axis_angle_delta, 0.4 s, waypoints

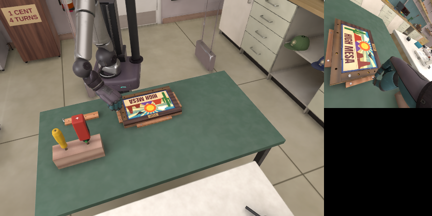R 418 91 923, -1 -1 -100, 39 92 -1, 0, tips 15 35 125, 17 56 125, 6 44 72, -10 40 64, -21 39 57. Base. Camera 1136 291 1675, -69 1 -73, 2 100 0

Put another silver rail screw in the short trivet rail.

position: 0.6 6.2 -0.8; rotation: 0.04 -0.05 -1.00 9.8; gripper: 0.0; thumb: 0.0 0.2 -0.1; index: 0.0 -0.3 -0.1; middle: 0.0 0.0 0.0; ring: 0.0 0.0 0.0; little: 0.0 0.0 0.0
base: 0.0 0.0 0.0
